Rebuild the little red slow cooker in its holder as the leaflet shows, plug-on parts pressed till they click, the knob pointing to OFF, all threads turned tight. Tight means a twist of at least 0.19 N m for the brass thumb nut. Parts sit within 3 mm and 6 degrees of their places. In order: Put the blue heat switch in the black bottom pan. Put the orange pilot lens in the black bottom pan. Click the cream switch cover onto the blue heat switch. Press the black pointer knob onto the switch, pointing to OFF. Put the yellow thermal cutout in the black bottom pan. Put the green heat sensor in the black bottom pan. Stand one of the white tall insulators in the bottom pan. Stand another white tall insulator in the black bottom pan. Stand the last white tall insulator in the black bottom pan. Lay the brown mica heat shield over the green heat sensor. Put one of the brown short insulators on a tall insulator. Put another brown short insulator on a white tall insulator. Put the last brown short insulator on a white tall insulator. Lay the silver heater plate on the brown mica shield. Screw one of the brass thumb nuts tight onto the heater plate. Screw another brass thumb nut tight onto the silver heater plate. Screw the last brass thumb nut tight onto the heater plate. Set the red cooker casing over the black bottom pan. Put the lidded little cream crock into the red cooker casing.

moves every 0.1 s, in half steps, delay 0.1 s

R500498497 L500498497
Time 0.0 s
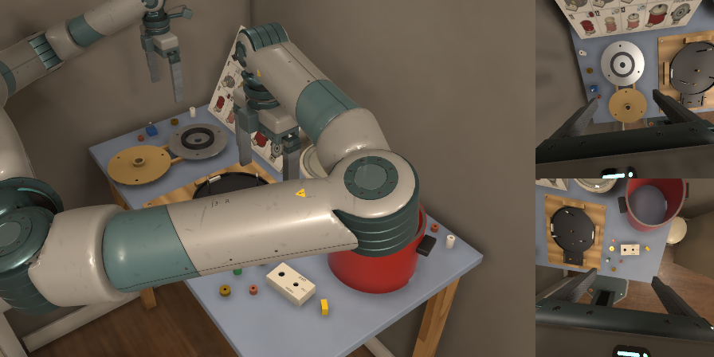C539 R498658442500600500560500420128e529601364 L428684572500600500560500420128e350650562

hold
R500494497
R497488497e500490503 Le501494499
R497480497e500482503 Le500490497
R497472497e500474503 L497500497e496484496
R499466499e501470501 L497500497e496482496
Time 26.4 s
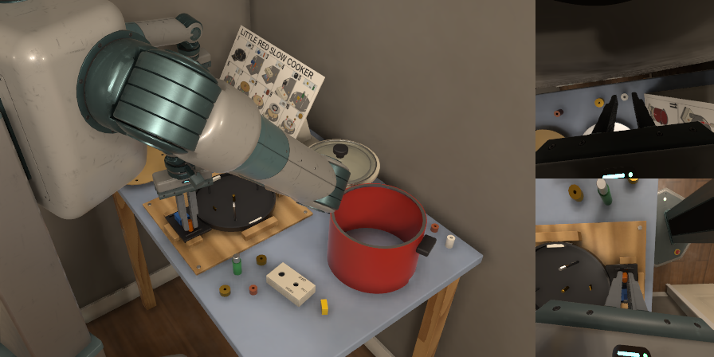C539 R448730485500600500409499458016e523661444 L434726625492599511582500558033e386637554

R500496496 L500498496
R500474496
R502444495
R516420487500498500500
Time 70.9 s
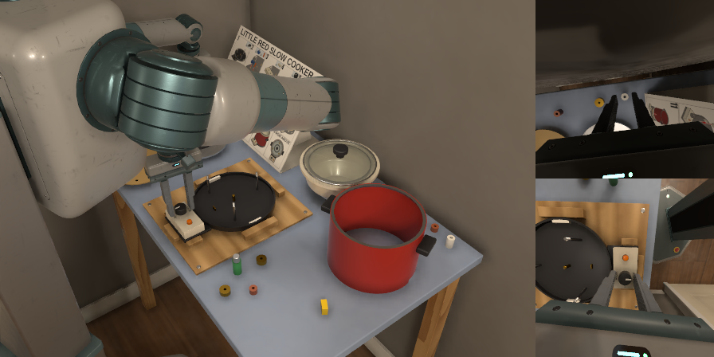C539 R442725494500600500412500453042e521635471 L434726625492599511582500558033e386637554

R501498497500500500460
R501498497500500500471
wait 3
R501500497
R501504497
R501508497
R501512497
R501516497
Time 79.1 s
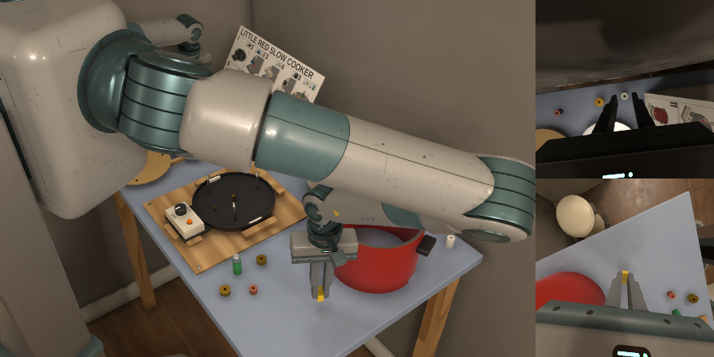C539 R524727432500600500400500492012e571613379 L434726625492599511582500558033e386637554

R406464606500476500500e489530649
R403468608500476500500e480528659
R401470609500476500500e470526661
R400470607500476500500e461522661
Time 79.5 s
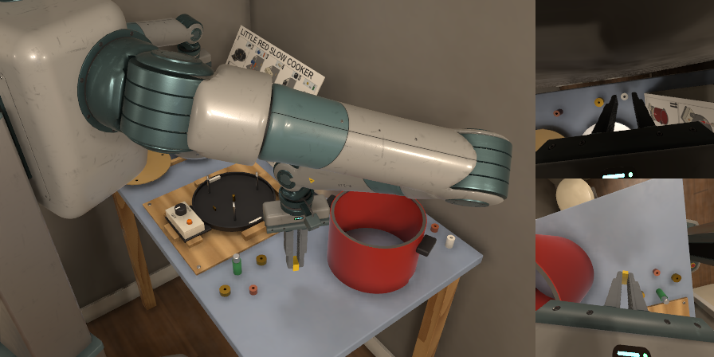C539 R512721446500600500402500482012e570617401 L434726625492599511582500558033e386637554

R400470607500476500500e453516659
R401470609500476500500e445510656
R401470609501476502500e438504651
R401472609501476502500e431500646
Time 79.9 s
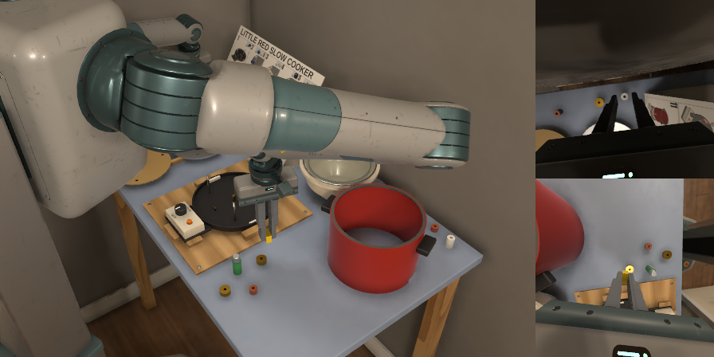C539 R495716465500600500405500468012e564620425 L434726625492599511582500558033e386637554

R401472609503476501500
R401474609502476499500
R401484609502476499500
R402500606500476500500
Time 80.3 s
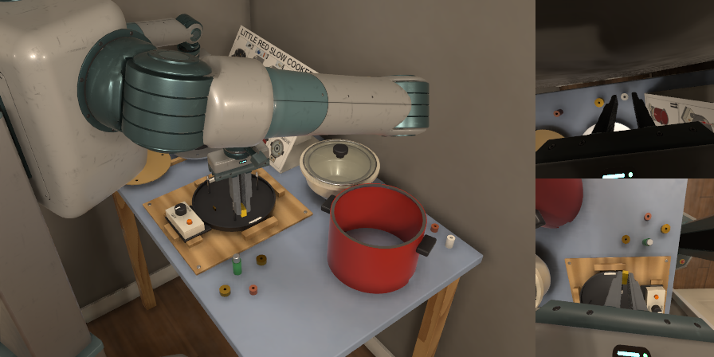C539 R480712483500600500410500456012e553620448 L434726625492599511582500558033e386637554

R412530597501478502500e408520592
R427560580501482502500e414534569
R450580555503488501500
R469582532503492501500
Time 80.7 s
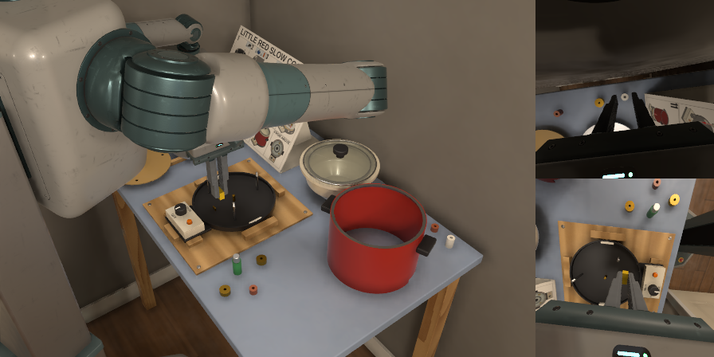C539 R467714497500600499416500446012e539622464 L434726625492599511582500558033e386637554

R485560514
hold
hold
hold
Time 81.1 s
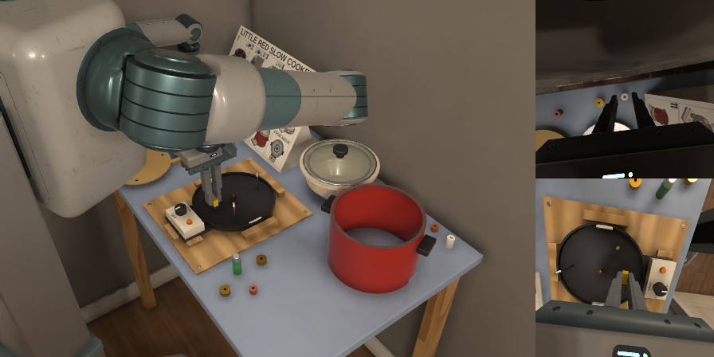C539 R462726503500600500418500442012e532629466 L434726625492599511582500558033e386637554

hold
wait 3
R503498496
hold
R503498496
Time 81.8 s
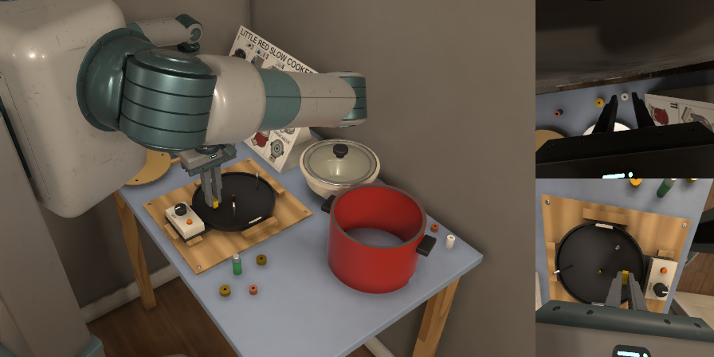C539 R462726503500600500418500442012e532629466 L434726625492599511582500558033e386637554

hold
hold
R501500497
R501504497
R501510497
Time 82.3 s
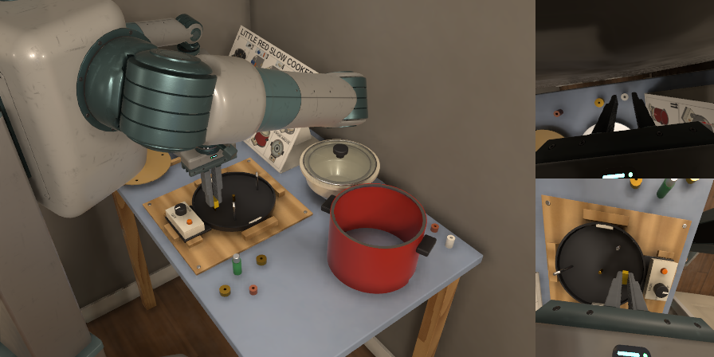C539 R462726503500600500418500442012e532629465 L434726625492599511582500558033e386637554

R501512497
R501512497
R501512497
R501512497
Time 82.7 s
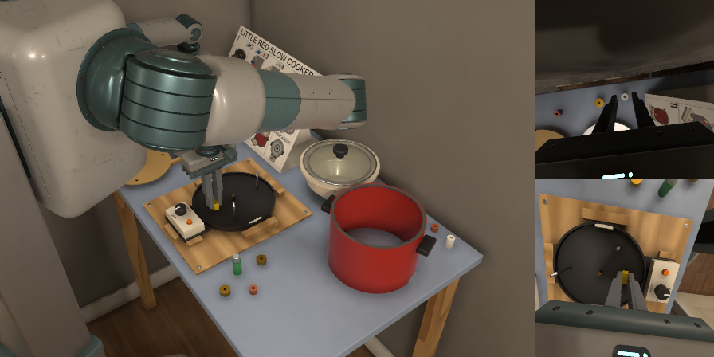C539 R462728503500600500418500442012e532630465 L434726625492599511582500558033e386637554

R501514497499500498500
R501512497
R501512497
R501512497
